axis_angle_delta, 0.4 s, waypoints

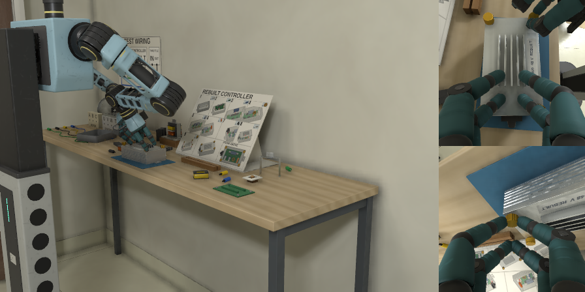R 351 -82 76, 45 -22 -87, 44 90 0, 10, tips 18 -13 130, 19 14 130, -19 5 130, -19 -5 129. L 378 48 77, 0 -57 -82, -100 1 0, 16, tips 18 16 131, 19 -16 131, -19 -16 131, -19 16 131. Base. Camera -717 -1578 461, 68 70 -21, 72 -69 -1

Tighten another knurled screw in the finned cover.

right position: 0.0 -0.2 0.0; rotation: 0.00 0.01 -1.00 7.8; gripper: 0.0; thumb: 0.0 2.8 -1.6; index: 0.0 -4.1 -3.2; middle: 0.0 -3.7 -3.2; ring: 0.0 3.7 -3.2
left position: -0.1 0.0 -1.0; rotation: -0.71 -0.71 0.06 0.2; gripper: 1.6; thumb: 0.0 0.0 0.0; index: 0.0 0.0 0.0; middle: 0.0 0.0 0.0; ring: 0.0 1.1 0.3
base: 0.0 0.0 0.0
